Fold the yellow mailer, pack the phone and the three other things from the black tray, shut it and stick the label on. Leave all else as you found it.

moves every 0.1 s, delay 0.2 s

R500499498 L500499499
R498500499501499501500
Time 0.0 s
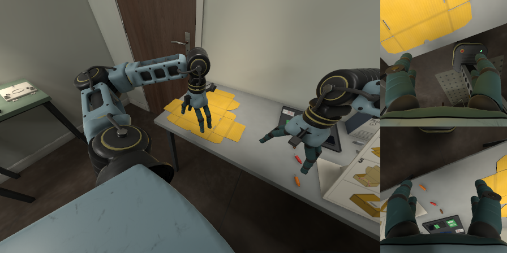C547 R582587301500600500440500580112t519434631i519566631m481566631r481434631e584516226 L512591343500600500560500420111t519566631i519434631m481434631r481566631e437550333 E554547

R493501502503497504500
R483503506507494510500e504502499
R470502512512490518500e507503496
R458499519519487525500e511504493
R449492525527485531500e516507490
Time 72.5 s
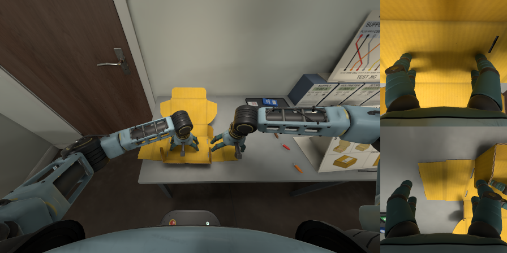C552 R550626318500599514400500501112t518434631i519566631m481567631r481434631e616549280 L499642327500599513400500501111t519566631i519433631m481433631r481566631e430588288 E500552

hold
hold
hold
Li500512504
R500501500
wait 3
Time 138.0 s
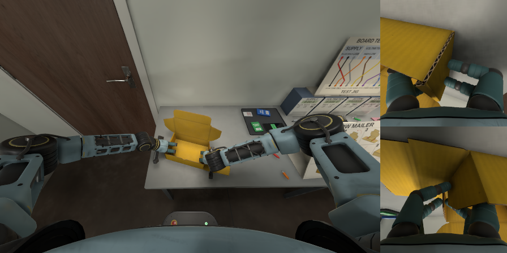C552 R533664322504588547400500510011t519497624i519525629m481515626r481485626e592570293 L479666336544584530411537528006t519513607i519491608m481486608r481508608e406575280 E500552

R499470495t500490502i500516500m500504502r500497502
R499468495500500500500t500496501i500498500r500499501
R494468499500501502500i500488501m500501501
R488471505500503505500i500483501
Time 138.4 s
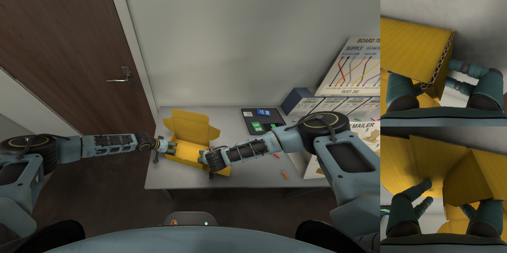C552 R533656320505588547400500509063t519470630i519549630m481530631r481470631e594565293 L479666336545584530411537528005t519513607i519492607m481487607r481508608e406575280 E500552

R476478515500505510500i500487500e495491504
R467484524500507515500
R460489529500508518500r500499500
R458491531500509519500
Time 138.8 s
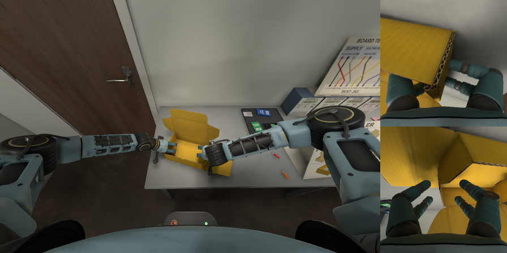C552 R528648323500588547401493513048t519469631i519534631m481531631r481469631e594562294 L479666336545584530411537528005t519513607i519492607m481487607r481508608e405575280 E500552

R457493531500508519500
R457495530500507519500t500500501
R458502526500504519500 Lt500497499i500506496m500506496r500492493
R459509523501501518500e480517502
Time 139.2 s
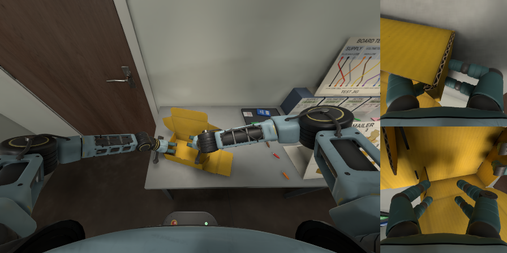C552 R513646333486587547407473523047t519469631i519532631m481531631r481469631e588566296 L479667336545584530411537528005t519513607i519492607m481487607r481508608e406575280 E500552

R459514520501499517500
R461516518501498516500
R467515514501498512500
R476512510
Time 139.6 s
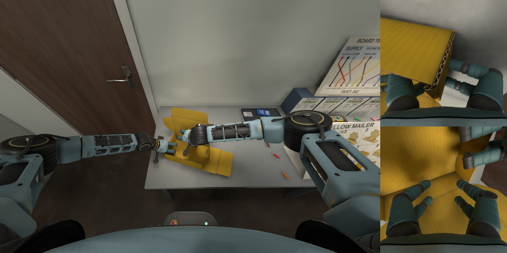C552 R499648342470583547414455526047t519469631i519532631m481531631r481469631e581571296 L479666336545584530411537528005t519513607i519492607m481487607r481508608e406575280 E500552

R483511507501499503500
R486510505
R491507503
hold
